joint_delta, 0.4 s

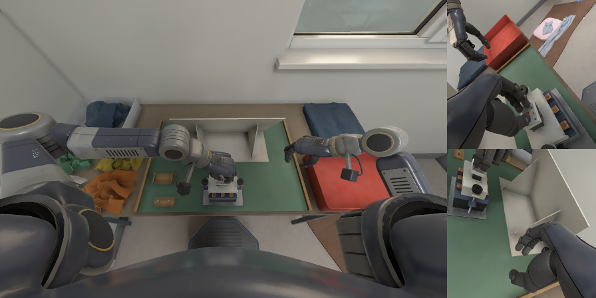R joints 97 58 -84 119 87 -80 -38, 346 -263 987, 0 0 -100, 57 82 0, 33, tips 15 23 124, 24 71 125, 7 71 125, -10 40 66, -21 39 60. L joints 40 81 -104 123 79 -46 -8, 290 2 968, 2 -1 -100, 2 100 -1, 7, tips 14 -36 124, 24 -58 125, 6 -58 125, -10 -40 66, -22 -39 59. Torso joints 626. Base. Head 0 58. Camera 99 0 1473, 53 0 -85, 0 -100 0

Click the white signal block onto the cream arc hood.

R495502503496502499501501t500500500r500500500l500500500 L499480474485479512491501t500501501i500500500m500500500r500500500l501500499 T498 B500500500
